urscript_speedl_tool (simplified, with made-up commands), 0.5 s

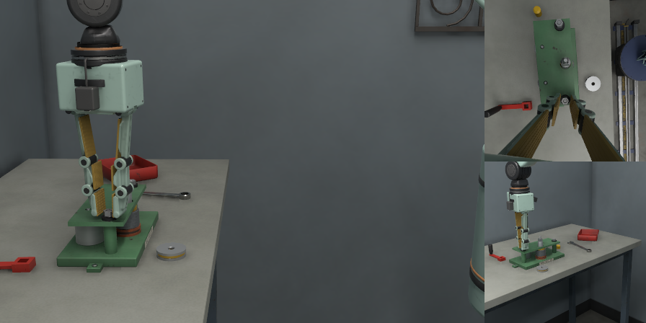R -233 328 1008, 0 100 0, 97 0 -23, 26. Base. Camera 440, 0 25 97, 100 0 0

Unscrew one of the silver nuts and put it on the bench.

speedl(in_tool([0.000, 0.000, -0.001, 0.00, 0.00, 0.56]), a=5)
rq_move(243)
set_base([0.000, 0.000, 0.000])
